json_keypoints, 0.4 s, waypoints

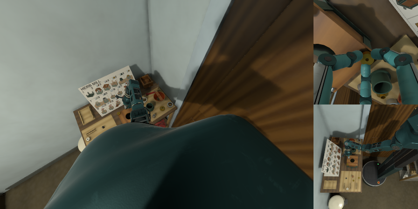R 523 -70 908, 4 0 -100, 23 -97 1, 18, tips 0 -15 150, 17 10 152, -15 9 151. Base. Camera 84 -33 1702, 38 -25 -89, -55 -84 0
{"arm": {"points": [517.9, -69.5, 1027.7, 518.8, -51.7, 907.5, 527.6, -88.4, 908.1], "thumb": [0.0, -15.1, 150.3], "index": [16.7, 9.6, 152.5], "middle": [-14.8, 8.5, 151.1]}, "base": [0.0, 0.0, 0.000]}

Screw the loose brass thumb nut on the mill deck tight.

{"arm": {"points": [517.3, -72.3, 1031.3, 518.3, -53.1, 911.1, 529.1, -93.0, 911.9], "thumb": [0.0, -17.5, 150.8], "index": [18.3, 10.0, 152.8], "middle": [-16.6, 10.0, 151.5]}}
